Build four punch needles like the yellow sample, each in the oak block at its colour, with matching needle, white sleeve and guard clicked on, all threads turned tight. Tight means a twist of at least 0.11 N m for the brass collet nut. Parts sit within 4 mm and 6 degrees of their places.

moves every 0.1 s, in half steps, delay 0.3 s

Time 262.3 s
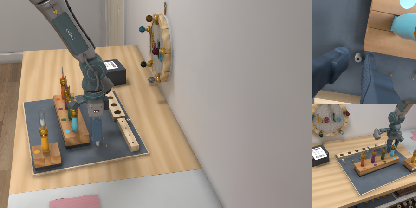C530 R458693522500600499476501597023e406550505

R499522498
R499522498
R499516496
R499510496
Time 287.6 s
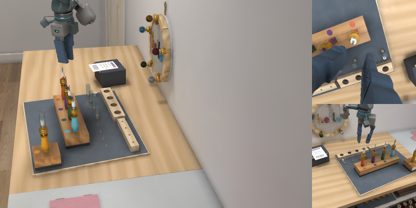C530 R427649584501600504521496598029e372530526

R521540548498424499500
R518548539498422499500
R514556529500424500500
R508560521501428498500
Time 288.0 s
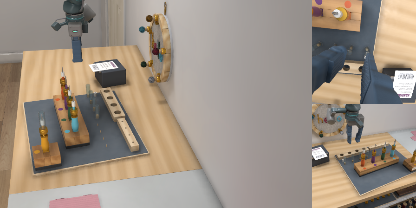C530 R433657597499600502470498595029e378541536

R506562514501436498500
R504558509499450498500
R501554504499464498500
R499544502501478498500
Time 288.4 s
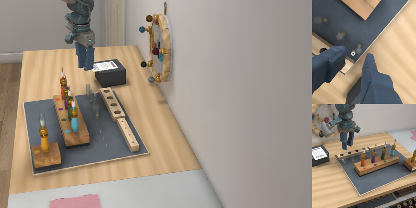C530 R436670602499600501425499566029e383552543

R498534499502488501500
R499520498
R499510498
R499502498501500498500
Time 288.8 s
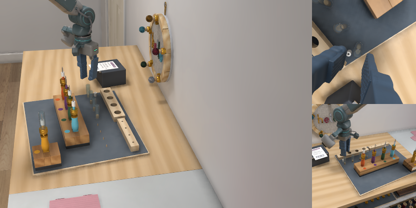C530 R436680603499600500414500551029e385558545

hold
hold
hold
R499500498
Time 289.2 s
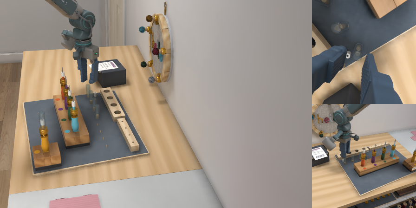C530 R437682603500600500413500550029e386559546

R499508498
R499518498
R498528499
R498536499
R497538497
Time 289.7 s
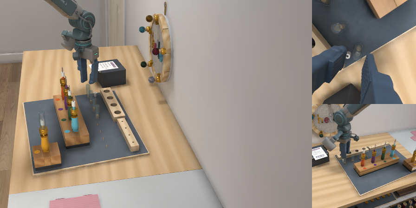C530 R437684603500600500413500550029e386561547

R499532496
R501524496
R503514497
R501508496
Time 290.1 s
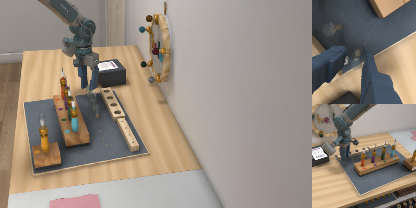C530 R436692603499600500413500550029e388566549

hold
hold
hold
R499496498500500500472
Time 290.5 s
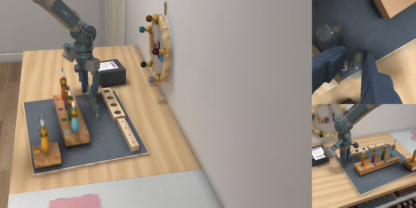C530 R437696603500600500413500550029e389568549

hold
hold
hold
hold
hold
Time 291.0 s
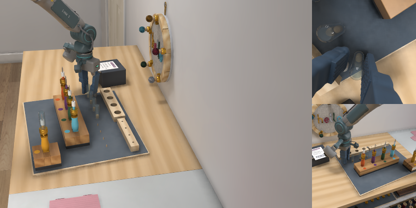C530 R437696603500600500413500550017e389568549

R498492499
R498484499
R499468498
R497450497
R495430494
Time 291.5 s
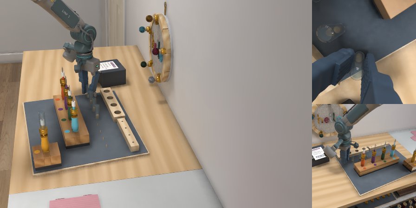C530 R437695603500600500413500550017e389567549

R492414491
R489404482
R483400474
R475406464
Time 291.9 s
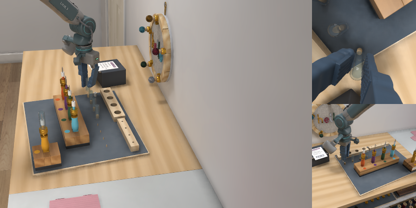C530 R437683602500600500413500550017e386558545

R467412455
R459424446
R457436440
R459450440
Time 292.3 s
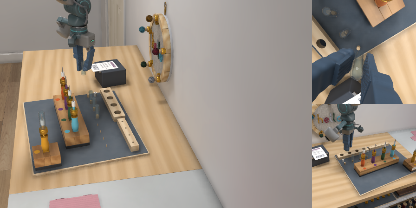C530 R433663597500600501413500550017e379542536

R461460447
R467470455
R473480463
R481490472
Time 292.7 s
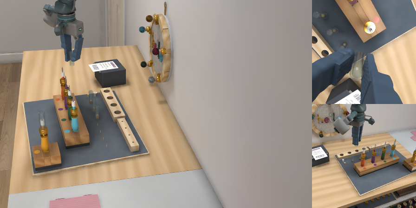C530 R424651585500600501413500550017e370529526

R488500484
R494506492
R497508497
R499506498
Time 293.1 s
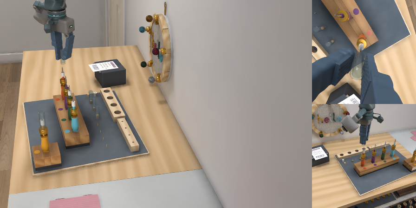C530 R419648578500600500413500550017e367525522

hold
hold
hold
R499502498
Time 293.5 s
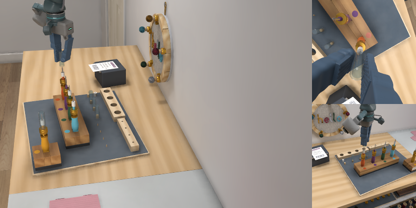C530 R419649578499600500413500550017e368526523

R498508499
R498516499
R497522497
R497522497
R499518498
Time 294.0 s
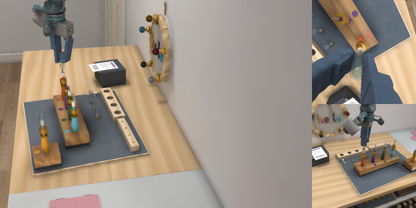C530 R419651578500600500413500550017e368527524

R499512498
R499506498
hold
hold
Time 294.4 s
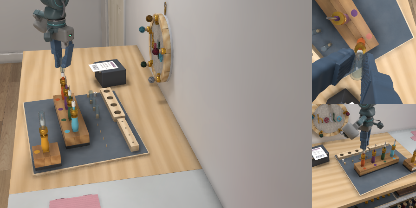C530 R419656578499600500413500550017e370528525

hold
R499502498
R499508498
R497518497
R497522497
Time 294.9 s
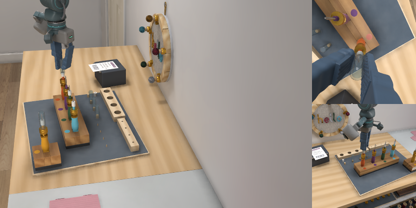C530 R419657578500600500413500550017e370529526

R499522498
R499516498
R499514498
R497514497
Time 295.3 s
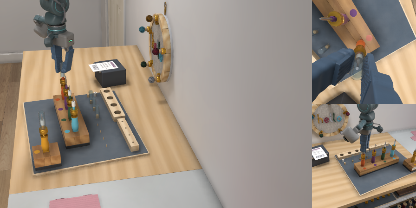C530 R419661578499600500413500550017e372531527

R497518497
R499520498500500500500
hold
hold
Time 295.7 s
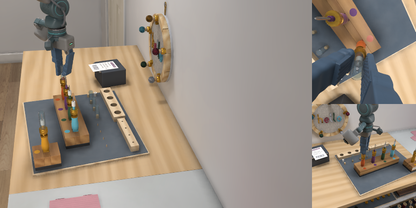C530 R419663578500600500413500550017e372532528

R497520497
hold
hold
R497512497
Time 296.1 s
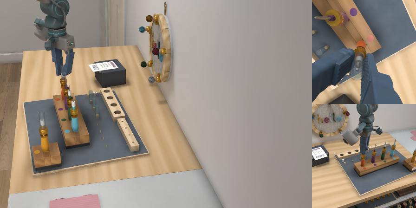C530 R419663578500600500414500550017e373532528

R497502497
R497496497
R497488497
R497484497
R497482495
hold
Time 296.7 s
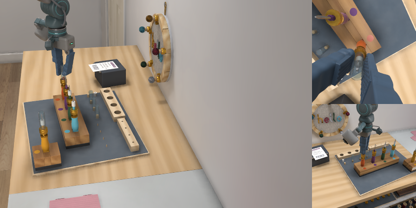C530 R419663578500600500414500550017e372532528

hold
hold
R498502499
R498506499
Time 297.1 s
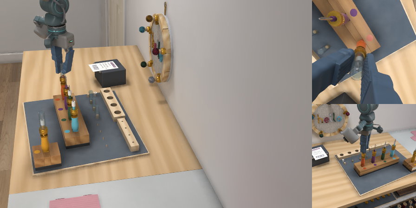C530 R419661577500600500413500550017e371530527

R499508498
R497506497
R497502497
hold
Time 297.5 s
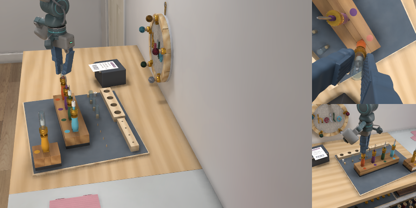C530 R419662578500600500413500550017e372531528

hold
R499498498500500500510
hold
hold
hold
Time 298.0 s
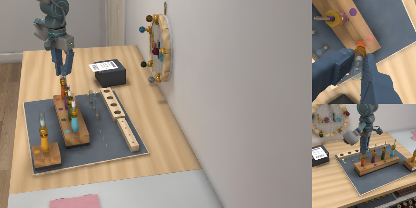C530 R419663578500600500413500550017e372531528

R498492499
R496484499
R494470498
R494454498
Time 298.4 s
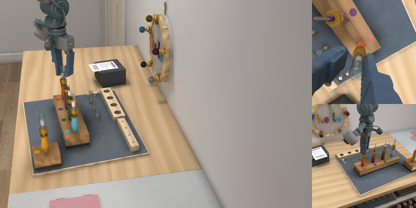C530 R419663578500600500413500550027e372531528

R496446499
R498448499
R507458506500502500500
R516474517500504500500
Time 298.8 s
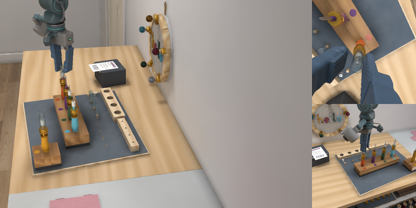C530 R418656578500600500413500550027e369527525

R527494529500508500500
R538512540500512500500
R548526549500520500500
R553538555500528500500
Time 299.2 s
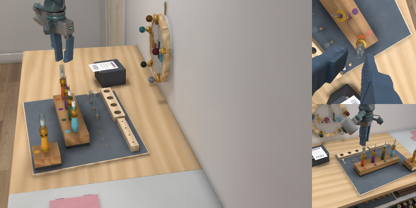C530 R420649580500600500414500551027e368527524

R553546555500534500500
R549552552502540499500
R544560548502542499500
R540566541501540498500
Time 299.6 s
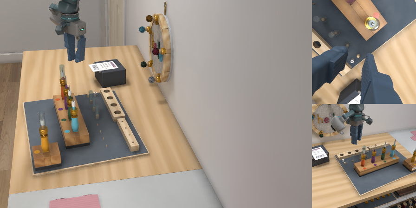C530 R430654590500600499423500563027e376537532

R534574535501538498500
R524576526502534499500
R516574517502526499500
R511566512502518499500
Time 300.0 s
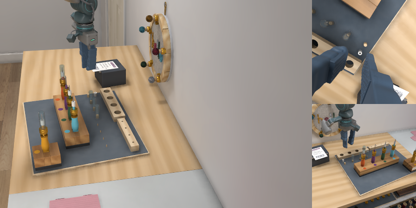C530 R440668601499600499445500583027e385553542

R505556506502512499500
R501546502501508498500
R500532500501504498500
R498520499
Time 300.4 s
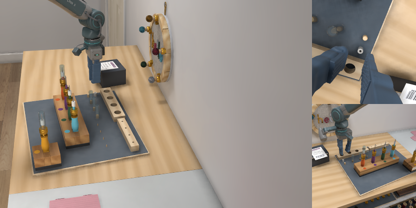C530 R445684606499600499463500593027e390567547

R499508498
hold
hold
hold
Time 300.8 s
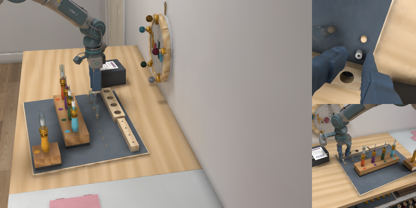C530 R445693606499600499466500594027e392573549

R497496497500500500495
hold
hold
hold
R499500498
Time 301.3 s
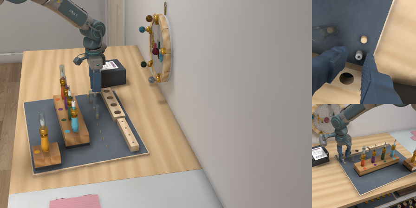C530 R445693606499600499466500594022e392573549

R499504498
R499510498
R499518498
R499522498
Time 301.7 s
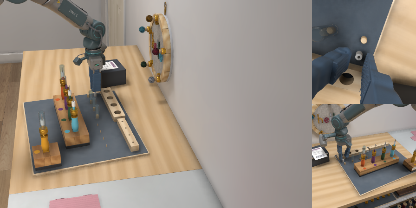C530 R445694606499600499466500594022e392574549

R499520496
R499516496
R499508496502500499500
R499502496
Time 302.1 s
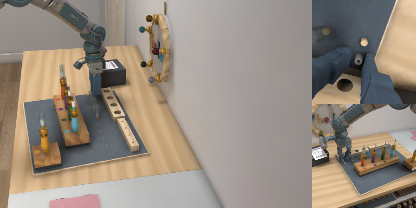C530 R445698606499600499466500594022e393576550

hold
R499498498
hold
hold
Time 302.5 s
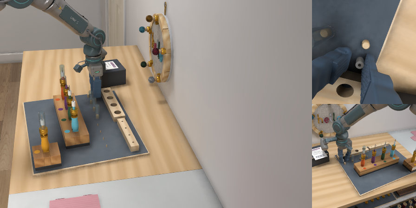C530 R446700606500600500466500594022e393577550

R498498499500500500479
hold
hold
hold
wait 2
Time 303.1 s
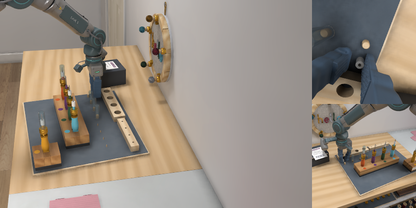C530 R446700606499600500466500594011e393577550

R499494498
R499484498
R497466497
R497446495
R495428490
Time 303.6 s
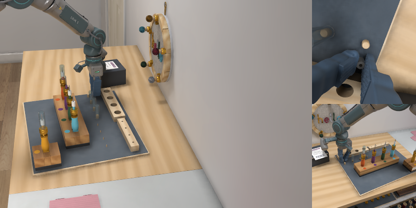C530 R446700606500600500466500594010e393577550

R492412483
R486404469
R481404457
R476412445
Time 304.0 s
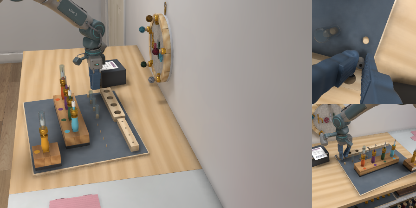C530 R445687605500600501466499594010e390566546

R472422433501500502500
R469432422
R467440415
R465448415499500502500
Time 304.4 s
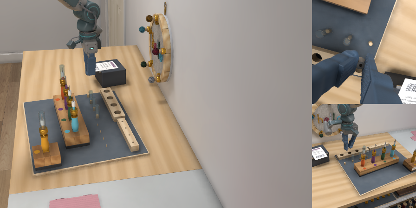C530 R441668595500600501466499594010e384547537

R464456417
R467462421
R471468429
R476476441500500500500
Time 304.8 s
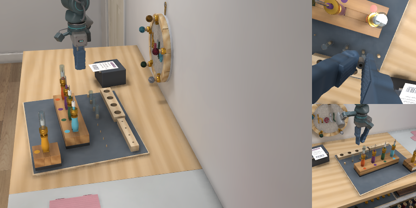C530 R434656578499600503466497594010e377532524

R479486452
R485494466
R491500481
R495502488
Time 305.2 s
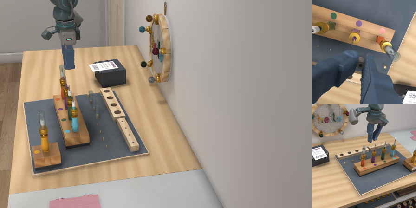C530 R429651565499600503466497594010e372525517

hold
hold
hold
R498504499504500501500
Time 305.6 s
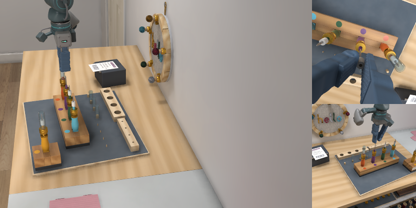C530 R426651560499600503466497594010e371523514

R500508500
R501514498504500501500
R499518498
R497518497
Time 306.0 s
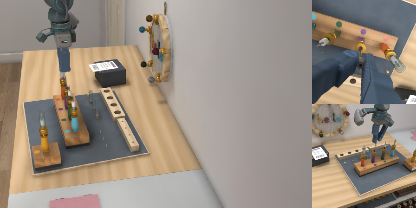C530 R426652560498600504466496594010e371524514

R497518497
R498522499
R498528499
R499528498
